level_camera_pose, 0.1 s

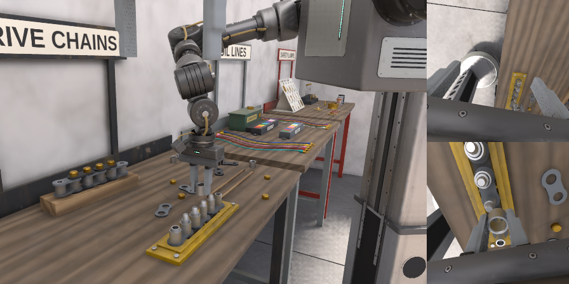R -23 340 818, 0 100 0, -89 0 46, 27. L -52 -9 376, 0 100 0, -83 0 56, 110. Base. Camera 440, 1 25 97, 100 -3 0
R494585454500600500411500546027 L487498344500600500417500556110 B500500500

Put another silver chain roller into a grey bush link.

R496586451500600500411500546000
